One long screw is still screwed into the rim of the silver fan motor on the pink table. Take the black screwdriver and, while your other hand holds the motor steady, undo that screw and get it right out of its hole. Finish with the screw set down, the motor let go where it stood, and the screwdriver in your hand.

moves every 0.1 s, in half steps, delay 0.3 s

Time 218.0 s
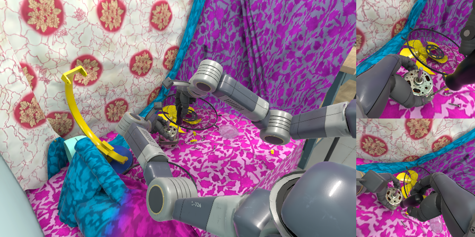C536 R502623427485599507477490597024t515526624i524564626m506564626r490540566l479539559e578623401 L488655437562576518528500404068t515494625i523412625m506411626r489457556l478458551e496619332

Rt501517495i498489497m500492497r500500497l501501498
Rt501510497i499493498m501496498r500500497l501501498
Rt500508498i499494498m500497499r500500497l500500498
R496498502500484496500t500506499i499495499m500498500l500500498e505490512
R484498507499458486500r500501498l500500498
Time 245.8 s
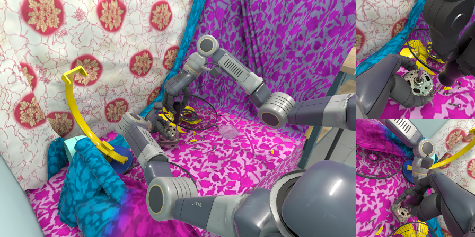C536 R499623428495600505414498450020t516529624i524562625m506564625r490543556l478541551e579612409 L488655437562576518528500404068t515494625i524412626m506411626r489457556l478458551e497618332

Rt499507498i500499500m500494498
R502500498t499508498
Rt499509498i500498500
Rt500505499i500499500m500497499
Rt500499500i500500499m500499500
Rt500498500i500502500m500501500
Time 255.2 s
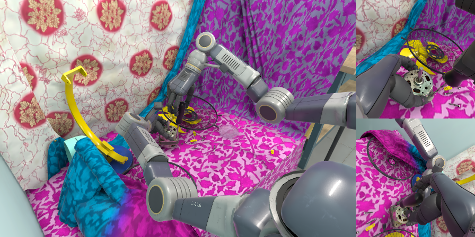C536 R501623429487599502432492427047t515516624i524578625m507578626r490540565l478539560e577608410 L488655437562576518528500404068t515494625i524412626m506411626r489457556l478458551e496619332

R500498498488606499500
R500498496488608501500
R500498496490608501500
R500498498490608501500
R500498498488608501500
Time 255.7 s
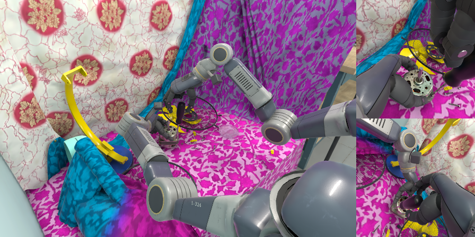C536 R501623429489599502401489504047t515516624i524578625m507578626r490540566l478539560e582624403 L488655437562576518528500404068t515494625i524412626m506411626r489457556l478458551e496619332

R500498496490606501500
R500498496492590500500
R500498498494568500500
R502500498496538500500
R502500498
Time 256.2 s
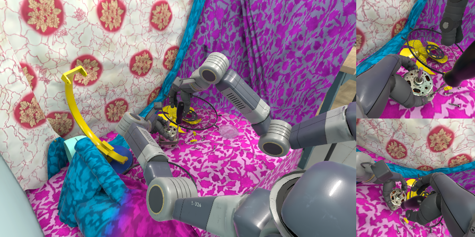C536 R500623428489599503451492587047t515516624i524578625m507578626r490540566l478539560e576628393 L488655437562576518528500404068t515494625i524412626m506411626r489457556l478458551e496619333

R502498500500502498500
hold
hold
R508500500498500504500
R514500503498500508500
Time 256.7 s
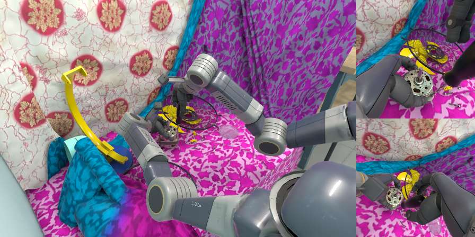C536 R500622429490599503474495596047t515516624i524578625m507578626r490540566l478539560e571624390 L488655437562576518528500404068t515494625i524412626m506411626r489457556l478458551e496619332

hold
R506500498500500502500
R502500498
hold
hold
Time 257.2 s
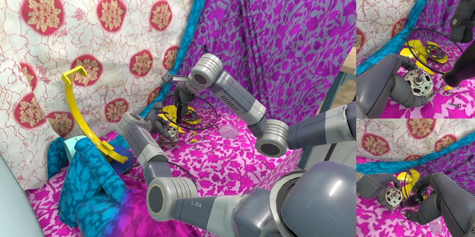C536 R502623429487599502474495597047t515516624i524578625m507578626r490540566l478539560e572626391 L488655437562576518528500404068t515494625i524412626m506411626r489457556l478458551e496619332

hold
Rt500508500i500491500m500491500 Lt504457491i498522498
Rt500512500i500488500m500487500
Rt500512500i500487500
Rt500503500i500494500
Rt500503500i500497500
Rt500504499i499498499m500496498
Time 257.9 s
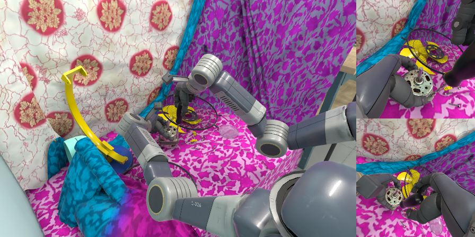C536 R502623429487599502474495597034t515522624i524571626m507571626r490540566l478539560e573626390 L488655437562576518528500404068t515494625i523412626m506411626r489457556l478458551e496619332

Rt501512497i499494498m499494497r500500497l501501498
Rl501501497
Rt501511497r500500497
Rt501512497i499495499m500493498r500500497l501500497
Rt500511497r500500497
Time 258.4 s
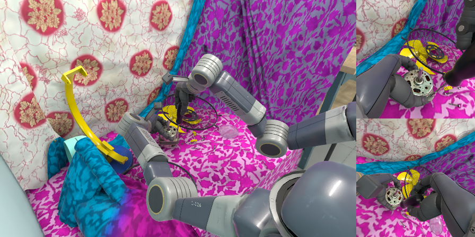C536 R502623429487599502474495597022t515527624i524564625m506564625r490540566l478539559e573626390 L488655437562576518528500404068t515494625i523412626m506411626r489457556l478458551e496619333

Rt500512497i499493499m500492498l500500498
Rr500500497l500500498
R496498500500484496500t500511498i499495499m500493498l500500498
R486498499503458488500t500509498i499496499m500494498r500501497l500501498
R480498501503432484500t500507498i500498499m500496498l500501498
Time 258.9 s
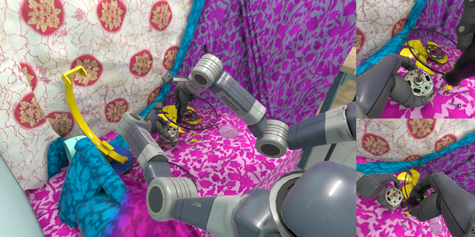C536 R502623429487599502474495597021t515528624i524563625m506564625r490540561l479539555e573626390 L488655437562576518528500404068t515494625i523412626m506411626r489457556l478458551e496619332

R480498501503408484500t500505499m500497499
R486500501503396488500t499504499i500499500r499502500l500501499
R494500502502392494500l500500501
R500500502500390498500t500506498
R504500500498392502500t500505499
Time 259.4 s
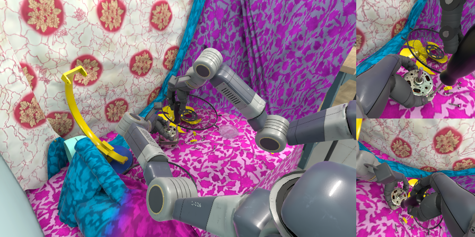C536 R498623429497600500431498573021t515527624i524563625m506564625r490541557l479541552e574623395 L488655437562576518528500404068t515494625i523412626m506411626r489457556l478458551e497619333

R510500503498392508500m500497499r500500501
R516500507497392512500t499506499i499498499
R520500507497402516500
R520502507499418518500r500500499
R516502505499446514500i500498499
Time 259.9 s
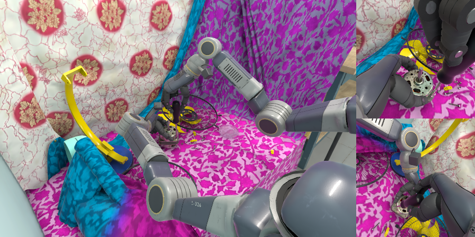C536 R498623430499600500403499478022t515527624i524563626m506564626r490542558l478541553e576615405 L488655437562576518528500404068t515494625i523412626m506411626r489457556l478458551e496619332

R510500501500476506500t500507498m500496498l500501499
Rt500508498i500497499r500501499
Rt500509498m500495498r500501498l500501498
Rt500511497i499496499m500494498
Rt500505499i500498499m500497499r500500499l501500500
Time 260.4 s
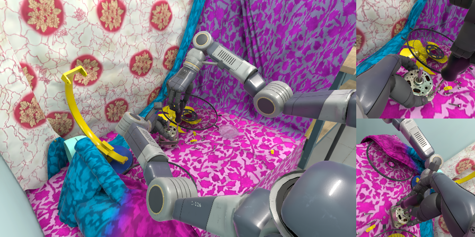C536 R501623432488599494435488425021t515527624i524563625m506564625r490542558l478541553e574602411 L488655437562576518528500404068t515494625i523412626m506411626r489457556l478458551e496619332

Rt500499500i500501500m500499500r500499501l500500501
Rt500498500i500502500m500502500
Rt500497500i500503500m500503500
Rt500496500i500504500m500504500
Rt500492500i500509500m500509500r500500502l500500501
Rt500491500i500511500m500510500r500499504
Rl501497504
Rm500504500l501499503 Lt502457491m500523495
Rr500500502
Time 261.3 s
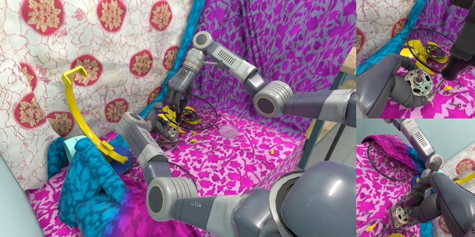C536 R501623432489599494435488425031t515523624i524568625m506569625r490542558l478542552e574602411 L488655437562576518528500404068t515494625i523412626m506411626r489457556l478458551e496619332

Rr500500502l500500502
Rr500500502
Rr500500502l500500502
Rr500500502
Rr500500502l501500502
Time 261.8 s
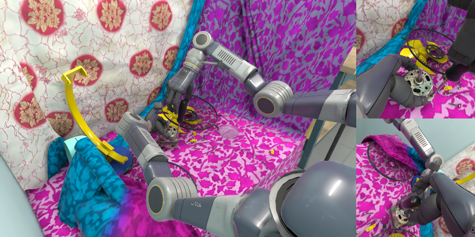C536 R501623432489599494435488425046t515516624i524577625m506577625r490541562l478540556e574602411 L488655437562576518528500404068t515494625i523412626m507411626r489457556l478458551e496619332

hold
Rr500499501
Rl500499501
R502498498498514500500
R504498498496540498500
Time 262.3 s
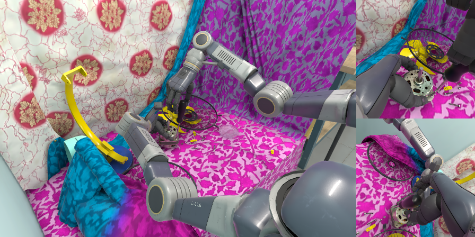C536 R501623432489599494435488425047t515516624i524577625m506577625r490541565l479540559e574602411 L488655437562576518528500404068t515494625i524412626m507411626r489457556l478458551e496619332

R506498500492568496500
R504498500488592495500
R504500498488604495500
R502498496486606495500
R500496496486608495500
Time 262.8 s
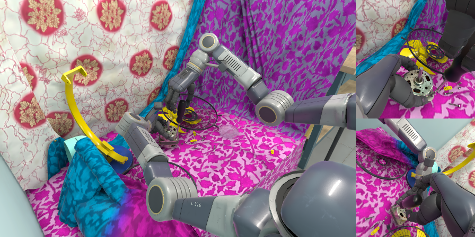C536 R501623432489599494416488447047t515516624i524577625m506577625r490540566l478539560e577612408 L488655437562576518528500404068t515494625i524412626m507411626r489457556l478458551e496619332

R500498498486608493500
R500498498486606493500
R500498498486606493500
R500498498488598495500
R500498498490582495500
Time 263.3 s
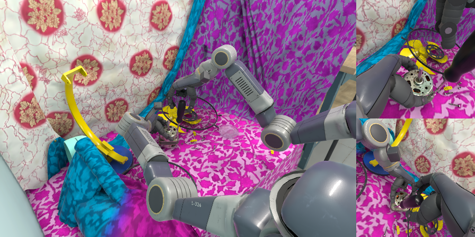C536 R502623432488599494411492545047t515516624i524577625m506577625r490540566l478539560e580628398 L488655437562576518528500404068t515494625i524412626m507411626r489457556l478458551e496619332

R502498498492554496500
R502498498496524498500
hold
hold
R506500498500498502500
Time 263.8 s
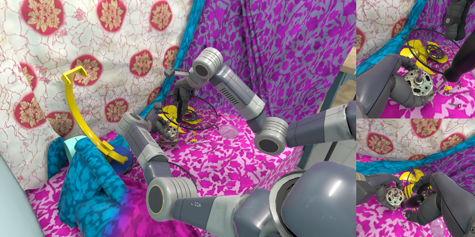C536 R501623432487599493471503596047t515516624i524577625m506577625r490540566l478539560e572624392 L488655437562576518528500404068t515494625i524412626m507411626r489457556l478458551e496619333

R510500501500498506500
hold
R504498500
hold
hold
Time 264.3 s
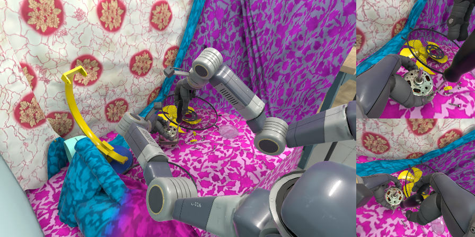C536 R502623432485599493473503596047t515516624i524577625m506577625r490540566l478539560e572625392 L488655437562576518528500404068t515494625i524412626m507411626r489457556l478458551e497619332

Rt500508500i500493500m500491500
R502498498t500512500i500489500m500488500
Ri500489501m500488500
Rt500508500i500496500m500494499
Rt500502500i500496500m500497500
Rt501504499i499496499m500497499
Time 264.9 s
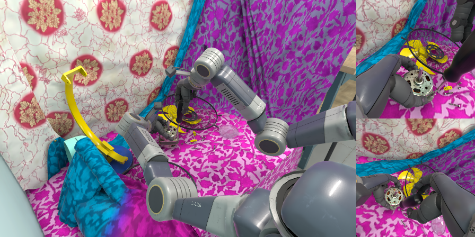C536 R503623432484599493473503596030t515524624i524569625m506568626r490540566l478539560e572625392 L488655437562576518528500404068t515494625i524412626m507411626r489457556l478458551e496619332

Rt502517494i498489497m500490496r500501498l501501498
Rt503529489i498485495m500485493r500500497
Rt502522492i499489496m500489495l501501497
Rt501515496i499493498m499491497r500500497l501500497
Rt501513496i498494498m499492497r500500497
Rt500512497i498495499m499493497r500500497l500500498
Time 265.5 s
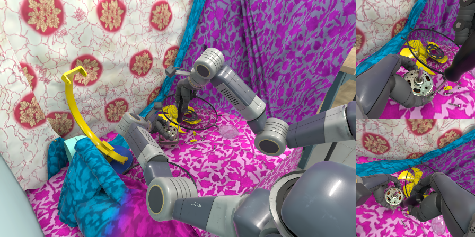C536 R503623432484599493473503596020t515529623i524563625m507564625r490540564l479540558e572625392 L488655437562576518528500404068t515494625i524412626m507411626r489457556l478458551e496619332

Rt500510497i499496499r500500497l500500498
Rt500508498i500496499m500494498l500500498
R496498496504486496500t500508498i500497499m501495498r500501497l500501498
R484496491511460489500l500501498
R477496487515432485500t500509498m500495498l500501498
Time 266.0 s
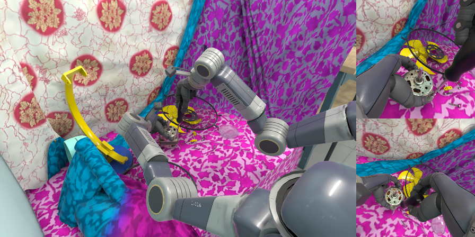C536 R503623432484599493473503596021t515528624i524564625m505564625r490540560l479540554e572625392 L488655437562576518528500404068t515494625i524412626m507411626r489457556l478458551e496619332

R477498487515408487500r500501498l500501498
R482498491511396489500t500511497i499496499m500494498
R490500495506392492500t500513497i499495499m500493498r499501499
R498500496502392498500t501515496i499494498m500492497r499502499
R504500496502392502500t501516495i499493498
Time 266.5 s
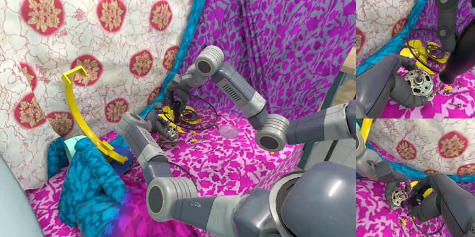C536 R498623430498600499424499565021t515528624i524563625m506564625r490541557l478541551e574624395 L488655437562576518528500404068t515494625i524412626m507411626r489457556l478458551e497619333

R510500495504390504500t500515496
R517500489508390508500t500514496i499494499
R521500487511402511500
R521502487513420511500t500513496i499495498
R517502489510446509500t500512496i499495498m500493497
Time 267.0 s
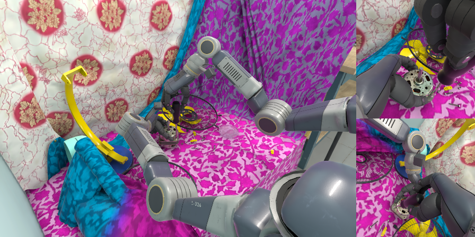C536 R498622429498600503405499467020t515529624i524563625m506564625r490543556l478542551e575616404 L488655437562576518528500404068t515494625i524412626m507411626r489457556l478458551e496619332

R508500494506476504500t499506498i499498499m500495498
Rt500507498
Rt500510498i499497499m500494498
Rt500513497i499496499
Rt500506499i500498500m500497499
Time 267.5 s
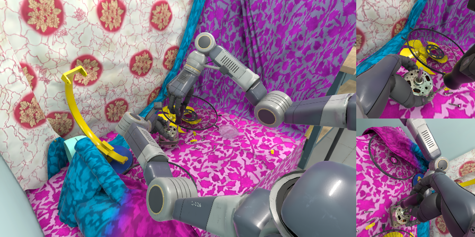C536 R501623427488599508435498424021t515528623i524563625m506564625r490543556l478542551e575610408 L488655437562576518528500404068t515494625i524412626m507411626r489457556l478458551e496619332

Rt500499500i500499500m500499500
Rt500498500i500501500m500501500
Rt500497500i500503500m500503500
Rt500496500i500505500m500504500
Rt500492500i500510500m500510500r500499502l500499501
Rt500492500i500510500m500510500r501497503l501497503
Ri500508500m500508500r500498506l501498505
Ri500505500m500504500r500499504
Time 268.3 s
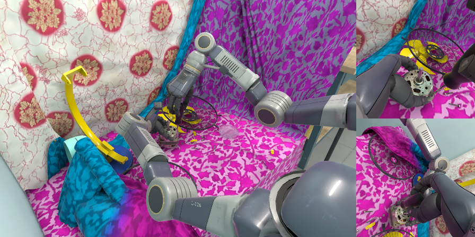C536 R501623427488599508435498424027t515525624i524566625m506567625r490543556l478542551e575610408 L488655437562576518528500404068t515494625i524412626m507411626r489457556l478458551e496619332

Rr500500503l500500502
Rt500499500r500501504l500500502
hold
hold
Rr500500502l500500502
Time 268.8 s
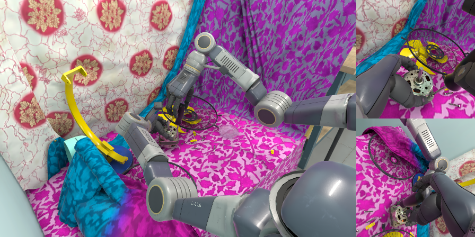C536 R501623427488599508435498424046t515517624i524577625m506577625r490541561l479539556e575610408 L488655437562576518528500404068t515494625i524412626m507411626r489457556l478458551e496619332

Rr500499501
Rr500499501
Rl501500501
R504498498498514500500
R506498496494540504500
R506500496492568506500
R504500498490592507500
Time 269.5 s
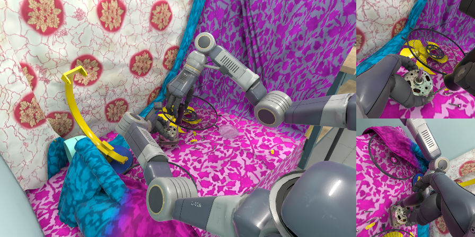C536 R501623427488599508435498424046t515516624i524578625m506578625r490541566l478539559e575610408 L488655437562576518528500404068t515494625i524412626m507411626r489457556l478458551e496619332

R502498496487604509500
R502498496487606509500
R500498496487606509500
R500498498487606509500
R500498498487608509500
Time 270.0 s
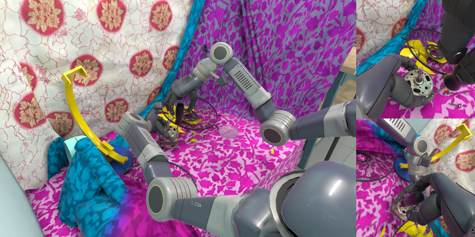C536 R502623427488599508402489484046t515516624i524578625m506578625r490540566l479539559e581626400 L488655437562576518528500404068t515494625i524412626m507411626r489457556l478458551e496619332

R500500496485608509500
R500500498488598507500
R500498498490580505500
R502498498494554504500
R502498498
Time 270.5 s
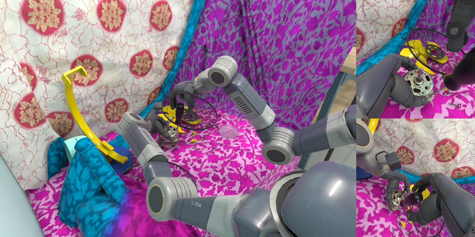C536 R502623427486599507437486577046t515516624i524578625m506578625r490540566l479539559e577632388 L488655437562576518528500404068t515494625i524412626m507411626r489457556l478458551e496619333

hold
R502500498500500500500
hold
Lt503457491i499521499m499523495
R500498498500500498500
